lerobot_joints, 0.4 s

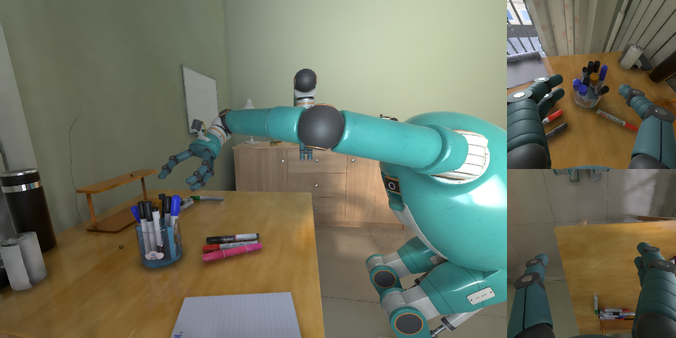R joints 136 34 -52 92 105 -115 4, 437 37 183, -1 0 -100, 0 100 0, 126, tips 0 -75 146, 12 74 147, -12 74 147. L joints 135 54 -88 63 -132 105 14, 737 355 176, 33 78 -53, 94 -32 11, 82, tips 0 50 145, 12 -49 147, -12 -49 147. Torso joints 244. Camera 444 833 303, 22 -95 -21, -98 -21 -5
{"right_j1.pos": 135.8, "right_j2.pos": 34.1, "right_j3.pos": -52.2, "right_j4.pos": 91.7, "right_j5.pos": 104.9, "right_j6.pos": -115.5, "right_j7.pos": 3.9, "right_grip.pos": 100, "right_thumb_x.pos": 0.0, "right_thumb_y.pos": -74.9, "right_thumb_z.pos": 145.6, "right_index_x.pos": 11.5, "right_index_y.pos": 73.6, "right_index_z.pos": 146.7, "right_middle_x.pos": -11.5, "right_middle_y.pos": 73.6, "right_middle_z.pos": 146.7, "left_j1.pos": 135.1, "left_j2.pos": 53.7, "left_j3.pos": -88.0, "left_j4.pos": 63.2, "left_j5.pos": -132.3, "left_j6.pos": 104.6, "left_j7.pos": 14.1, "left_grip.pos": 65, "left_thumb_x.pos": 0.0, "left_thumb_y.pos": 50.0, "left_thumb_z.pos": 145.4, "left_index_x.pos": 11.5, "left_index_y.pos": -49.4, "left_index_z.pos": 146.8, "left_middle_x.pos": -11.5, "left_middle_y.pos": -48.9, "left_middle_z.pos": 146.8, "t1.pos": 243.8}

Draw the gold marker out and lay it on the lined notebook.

{"right_j1.pos": 135.8, "right_j2.pos": 34.1, "right_j3.pos": -52.2, "right_j4.pos": 91.7, "right_j5.pos": 104.9, "right_j6.pos": -115.5, "right_j7.pos": 3.9, "right_grip.pos": 100, "right_thumb_x.pos": 0.0, "right_thumb_y.pos": -74.9, "right_thumb_z.pos": 145.6, "right_index_x.pos": 11.5, "right_index_y.pos": 73.6, "right_index_z.pos": 146.8, "right_middle_x.pos": -11.5, "right_middle_y.pos": 73.6, "right_middle_z.pos": 146.8, "left_j1.pos": 134.0, "left_j2.pos": 52.3, "left_j3.pos": -79.0, "left_j4.pos": 52.9, "left_j5.pos": -129.8, "left_j6.pos": 104.2, "left_j7.pos": 38.2, "left_grip.pos": 46, "left_thumb_x.pos": 0.0, "left_thumb_y.pos": 41.9, "left_thumb_z.pos": 145.5, "left_index_x.pos": 11.5, "left_index_y.pos": -31.5, "left_index_z.pos": 146.8, "left_middle_x.pos": -11.5, "left_middle_y.pos": -30.8, "left_middle_z.pos": 146.8, "t1.pos": 243.8}
